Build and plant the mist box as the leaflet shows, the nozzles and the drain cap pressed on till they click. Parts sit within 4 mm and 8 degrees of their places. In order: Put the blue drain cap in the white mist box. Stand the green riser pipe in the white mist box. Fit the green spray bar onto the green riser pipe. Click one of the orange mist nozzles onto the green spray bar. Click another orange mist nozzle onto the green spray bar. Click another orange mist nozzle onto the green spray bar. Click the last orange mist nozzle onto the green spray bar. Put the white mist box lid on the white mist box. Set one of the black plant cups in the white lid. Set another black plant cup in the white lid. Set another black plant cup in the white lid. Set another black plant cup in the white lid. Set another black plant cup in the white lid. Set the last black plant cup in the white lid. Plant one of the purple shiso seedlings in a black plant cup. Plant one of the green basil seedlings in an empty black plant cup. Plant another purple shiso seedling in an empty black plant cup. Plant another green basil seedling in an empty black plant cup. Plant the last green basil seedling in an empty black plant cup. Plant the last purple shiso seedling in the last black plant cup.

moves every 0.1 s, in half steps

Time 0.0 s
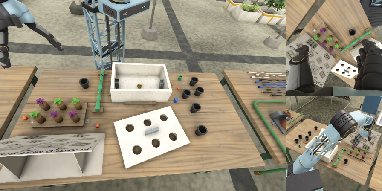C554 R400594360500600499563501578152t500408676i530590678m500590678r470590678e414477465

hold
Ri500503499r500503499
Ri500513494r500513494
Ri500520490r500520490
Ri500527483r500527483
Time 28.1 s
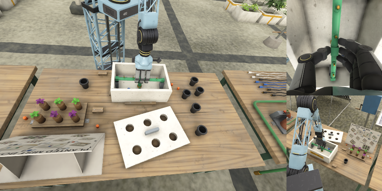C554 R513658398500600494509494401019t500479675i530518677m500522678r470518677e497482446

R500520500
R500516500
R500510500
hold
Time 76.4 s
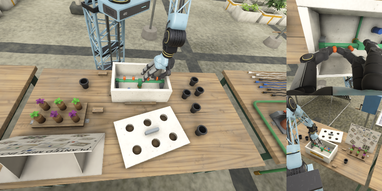C554 R540654400493600501401493491008t500485674i530595677m500516677r470595677e535490464

R499522501
hold
Rt500529485m500454472
R499512501
R499508501
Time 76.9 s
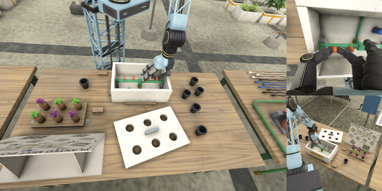C554 R540654400493600501401493491008t500485674i530595677m500517677r470595677e535490464

hold
hold
R501504501t500522489m500464481
R501500501t500508497m500487495
R500500500t500499500m500499500
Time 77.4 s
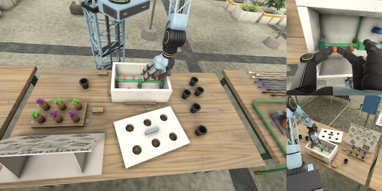C554 R540654400493600501401493491010t500484674i530595677m500518677r470595677e535490464

R499500501m500499500
Rt500499500m500499500
R500500500m500500499
R500488500t500498499m500502499
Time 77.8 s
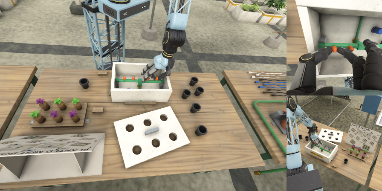C554 R540654400493600502401493491014t500482675i530595677m500519677r470595677e535490464

R499476499
R497470497t500498500
R496476498t500497501i500511494r500511494
R499486499t500496502i500517491m500501501r500517491
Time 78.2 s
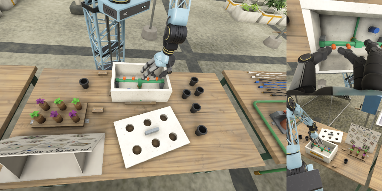C554 R539649399493600501401493491017t500480674i530600674m500520677r470601674e533487466

Ri500520488r500520487
Rt500497501i500516489m500501501r500517488
Ri500513490r500510491
Rt500501500i500510492m500499500r500510491
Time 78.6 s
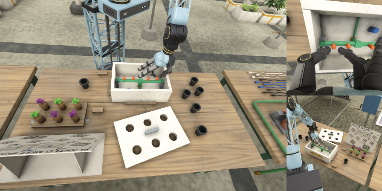C554 R539649399493600501401493491022t500477676i530621660m500522678r470618662e533486467

Rt500504500m500495500
Ri500502498
Rt500504500m500495500
Rt500504500m500495500
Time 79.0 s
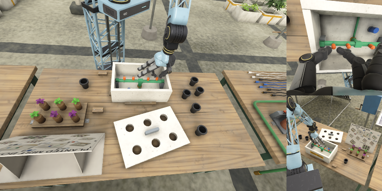C554 R539649399493600501401493491012t500481676i530624657m500516678r470619662e533487467

Rt500504500m500495500
Rt500504500m500495500
Rt500504500m500495500
Rt500504500m500495500
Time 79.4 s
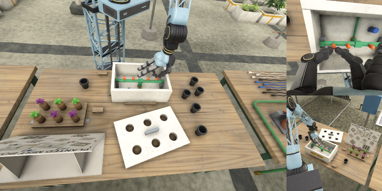C554 R539649399493600501401493491001t500486676i530625657m500510678r470619662e533487467

Rt500504500m500495500
Rt500504500m500497500
R500506500t500501500m500498499
R500514503t500503499i500496504m500494498r500503497
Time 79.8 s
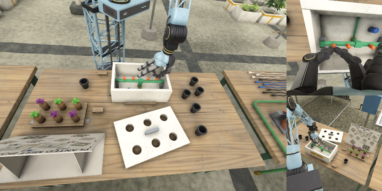C554 R539649399493600502401493491000t500488676i530624657m500508678r470619662e533487466

R501518501i500493506r500501499
R501518501i500493506m500494498r500499500
R503522500t500504498i500497502m500491496r500502499
R501528501i500498501
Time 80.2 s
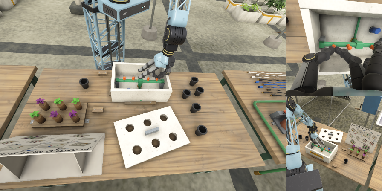C554 R539651399493600501401493491000t500490675i530618663m500509678r470615665e534488465

R501530501r500505496
R501532504
R501526501
R500524503
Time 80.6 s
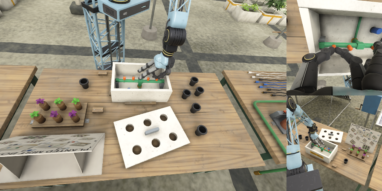C554 R540652400493600501401493491000t500490674i530617663m500510677r470618663e534489465

R501514501
R500502503
R499498501
R500494500i500501500r500502498
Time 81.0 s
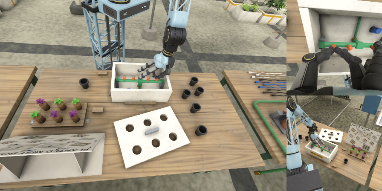C554 R539652400493600501401493491000t500489675i530617663m500509678r470618663e534489465

Rt500504499m500491497
hold
Ri500502498
Rm500492497
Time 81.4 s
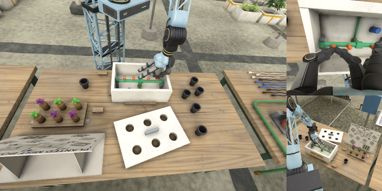C554 R539651400493600501401493491000t500490675i530619662m500508678r470616664e534488466

Rr500505496
R501500501t500498500i500502498m500498498
R501496501t500489501i500504497m500509499r500508493
R500482500t500484501i500504496m500516500r500505495
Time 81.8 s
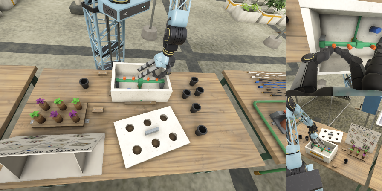C554 R540651400493600502401493491005t500484675i530623659m500512677r470621660e534488466

R499466499t500485501i500503497m500516501r500504496
R499462499t500491500r500505496e484478515
R499470501m500504500r500505496e487482512
R500482500e493490507
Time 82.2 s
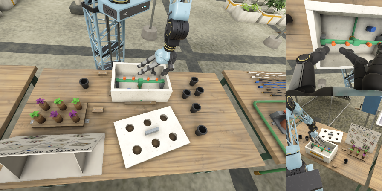C554 R540644400493600501401493491029t500473676i530624657m500525678r470625657e531484469

hold
hold
hold
Rt500499500m500501500
Rt500490504i500496505m500510503r500497503
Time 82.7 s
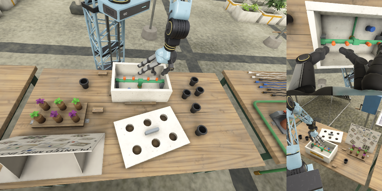C554 R540643400493600502401493491030t500472676i530624657m500525678r470623658e531483469

Rt500469507i500485512m500527505r500488509
Rt500450504i500475517m500548503r500475516
Rt500446497i500474515m500548498r500478514
Ri500484506m500533495r500488506
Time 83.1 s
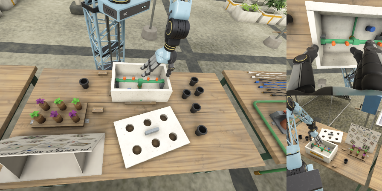C554 R540643400493600502401493491119t500428682i530597677m500571683r470597677e531483469

Rt500478493i500495501m500520495r500498500
Rt500491496i500500498r500503497
Rt500496498i500501499
R499498499t500500499i500499500m500499500r500500498
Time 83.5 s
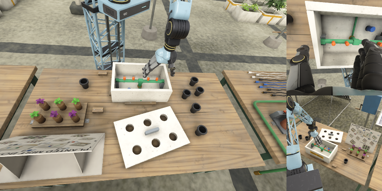C554 R540643400493600502401493491152t500408676i530591678m500590678r470589681e531483469

R497484489500494500500t500504500i500495500m500495500r500496498
R496470470500484500500t500508500i500492500m500491500r500492498
R494468439501464499500t500510499i500490499m500490499r500492497
R491476412503444497500t500510499i500490499m500490499r500493498
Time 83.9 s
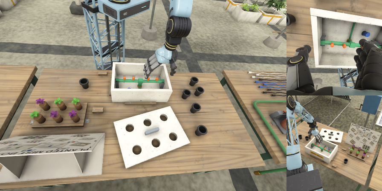C554 R539639394493600501403493479141t500416677i530581679m500580679r470580679e528482467

R487488394504434496500t500508499i500490499m500490499r500492499
R486496389502432496500t500507500i500490500m500490500r500491500
R487504391502432496500t500507500i500490500m500490500r500490500
R490506391500432494500t500507500i500489500m500490500r500489500
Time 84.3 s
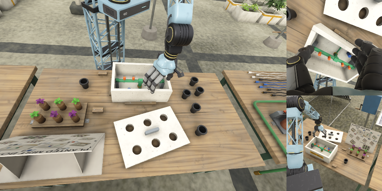C554 R536637372495600500423496436118t500426676i530568678m500567678r470569678e520488453

R487508391499432496500t500507500i500489500m500489500r500489500
R487506391499432496500t500508499i500489500m500489500r500489500
R490508391499432496500t500508499i500489500m500489500r500489500
R490510391499432496500t500509500i500489500m500489500r500489500
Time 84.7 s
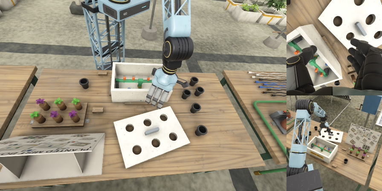C554 R534638349498600499462498407096t500435676i530554678m500554678r470556678e510498438

R488516392497432497500t500509500i500489500m500489500r500489500
R488522395496432498500t500510500i500489500m500488500r500489500
R490534399496432498500t500511500i500489500m500489500r500489500
R490546405497434497500t500510500i500495500m500495500r500495500
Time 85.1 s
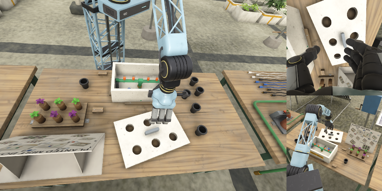C554 R531643328500600497510497401072t500445676i530541678m500540678r470542678e502513424

R493560426497450497500t500510500i500495500m500496500r500495500
R497570453496468498500t500511500m500498500r500496500
R500560480496484498500t500501500i500499500m500499500r500499500
R502540496t500508499i500494499m500495499r500495499
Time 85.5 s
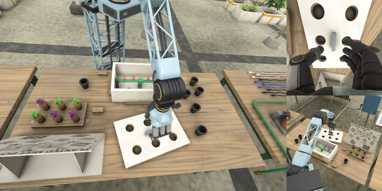C554 R530655316502600496536496407058t500455676i530537678m500537678r470538678e498529415

R501518501t500502500i500499500m500499500r500499500
R503506503t500505500
Rt500506499i500499500m500499500r500497500
Rt500515497i500493499m500493499r500492499
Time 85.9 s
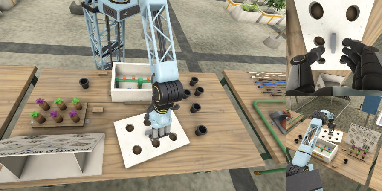C554 R530658316502600495536495407052t500460676i530535678m500535678r470536678e498530415

R500502500t500502500i500499500m500499500r500499500
R503514500t500501501i500498500m500498500r500498500
R504528502t500502502i500496501m500496501r500496501
R504542502t500507501i500492501m500492501r500492501
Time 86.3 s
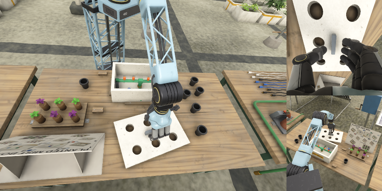C554 R530660316502600495536495407042t500465676i530531678m500531678r470531678e498531414

R501546501t500510500i500490500m500490500r500490500
R501538501t500511500i500489500m500489500r500489500
R501526501t500512500i500489500m500489500r500488500
Rt500510500i500495500m500495500r500495500
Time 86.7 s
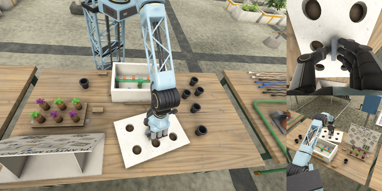C554 R531668317502600495536495407018t500477676i530519678m500519678r470519678e499537413

R499502501t500505500i500495500m500495500r500495500
Rt500504498i500497499m500497499r500497499
Rt500512495i500492497m500492497r500491497
R500500500t500520490i500489495m500489495r500488495
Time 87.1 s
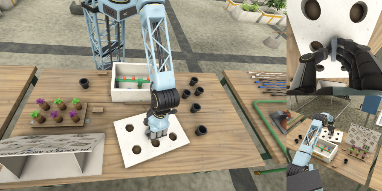C554 R531668317502600495536495407012t500481676i530516678m500516678r470516678e499536413

R500496500
R500480500t500521491i500489496m500489496r500488496
R500458500t500522490i500488495m500488495r500488495
R500422503r500487495
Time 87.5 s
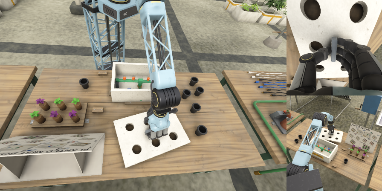C554 R531665317502600495536495407010t500482675i530515678m500515678r470515678e499534413

R498396510
R495382524501502501500
R491386539501506501500
R486398560501508501500
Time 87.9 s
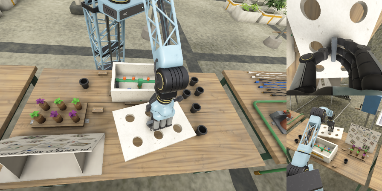C554 R530643321502600495534494406010t500482675i530515678m500515678r470515678e497517420

R483410580500510500500
R478430599501512499500e480390569
R475448610503512500500e479400570
R473468617504512502500
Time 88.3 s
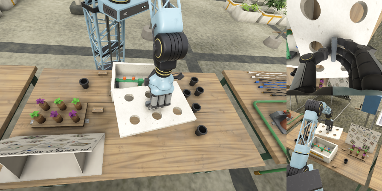C554 R526628340502600494527494404010t500482675i530515678m500515678r470515678e494494434

R473480620501512501500
R473490622501512501500
R473494622501512501500
R473498622503512500500
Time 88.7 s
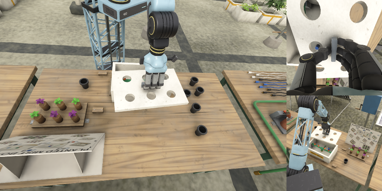C554 R521625364501600494519494402010t500482675i530515678m500515678r470515678e492478449

R473500622503512500500
R473504620503510500500
R476510614501510501500
R479524591501508501500
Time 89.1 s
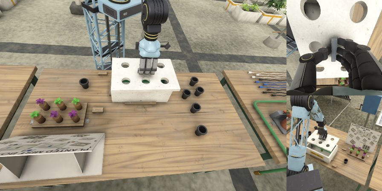C554 R515626388501600494511494401010t500482675i530515678m500515678r470515678e491468463

R484536568
R491536534503502500500
R497530511
R500514500
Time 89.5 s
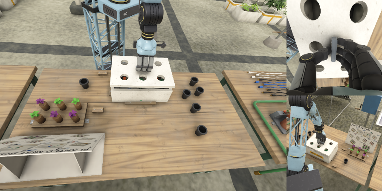C554 R513633397501600495509495401010t500482675i530515678m500515678r470515678e492468463

hold
hold
hold
R501510501499500501500
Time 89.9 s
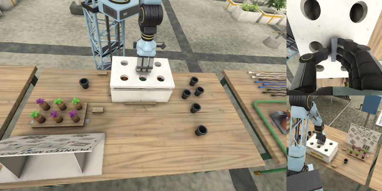C554 R513634397501600495509495401010t500482675i530515678m500515678r470515678e492469462

R503520503497500503500
R503526503
R501524501499500501500
R497520500
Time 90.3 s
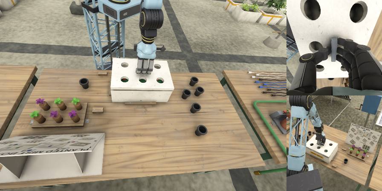C554 R514638397499600494509494401010t500482675i530515678m500515678r470515678e495471460

R499516501
hold
R500502500
R500500500
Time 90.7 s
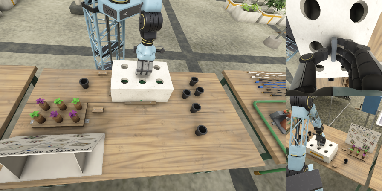C554 R514641398499600493509494401010t500482675i530515677m500515678r470515678e495472459

hold
Rt500517493i500491497m500491497r500490496
R500498500t500506498i500497499m500497499r500496499
Rt500499500i500501500m500501500r500501500
hold
Ri500501500m500501500
Rt500500499r500501500
Rt500497500i500503500m500503500r500503500
Rt500493500i500507500m500507500r500509500
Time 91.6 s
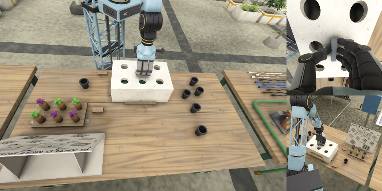C554 R514640397499600493509494401016t500479675i530518678m500518678r470518679e495472459

R500496500t500489500i500510500m500510500r500511500
R500478500t500488500i500512500m500512500r500512500
R506458500t500488500i500512500m500512500r500511499
R530446496t500488500i500512500m500512500r500511499
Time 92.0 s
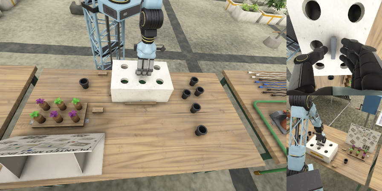C554 R514636397499600493509493401041t500466676i530530678m500531678r470531678e494470462

R562450490t500488500i500512500m500512500r500511500
R599472483t500488500i500512500m500512500r500511500
R622494480503500500500t500488500i500512500m500511500r500511500
R632510479t500488500i500511500m500511500r500512500
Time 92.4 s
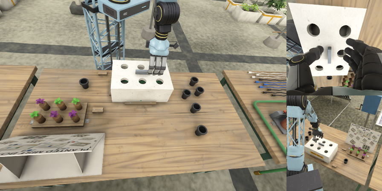C554 R532630395499600494509494401069t500453676i530545678m500545678r470544678e502470465

R633518478t500490500i500509500m500510500r500510500e564542475
R632520479501500499500t500494500i500506500e566548473
R631522478m500503500
R631526478
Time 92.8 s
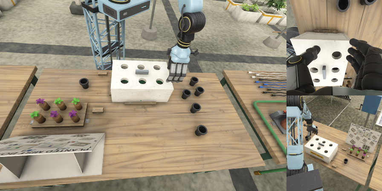C554 R559633390499600496509496400087t500444676i530554678m500554678r470554678e516480460

R629532479501500499500
R625546480
R612558481
R584572486
